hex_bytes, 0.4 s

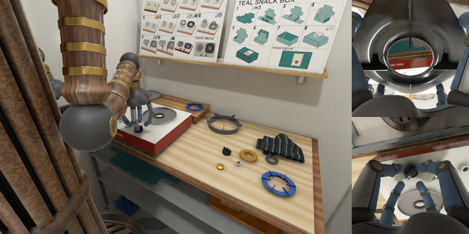R -184 421 734, 0 100 0, -2 0 100, 50, tips 0 -35 179, 35 0 179, 0 35 179, -35 0 179. L -514 380 737, 12 98 13, -99 12 -5, 195, tips 0 126 167, 127 0 167, 0 -127 168, -127 0 167. Base. Camera 1362, -1 47 88, 100 1 0

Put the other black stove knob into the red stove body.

54477978D7F8802715BC180080080080E8008038008008007F2800803800800800800800800000800800800800800800800800800800800800800800800
